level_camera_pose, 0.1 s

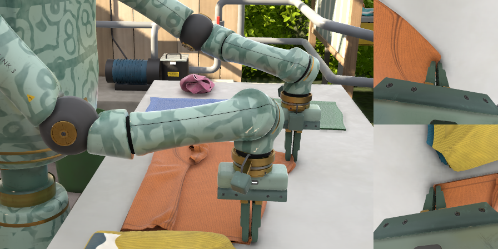R 108 455 747, 1 100 0, -99 1 10, 4. L 246 455 1090, 0 100 0, 99 0 -11, 4. Base. Camera 1269, 0 33 94, 100 0 0
R527614437501600500401501510004 L562614523500600500599500489004 B500500500

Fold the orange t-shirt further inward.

R527614437500600500401500510005 L561614523499600500599501489005
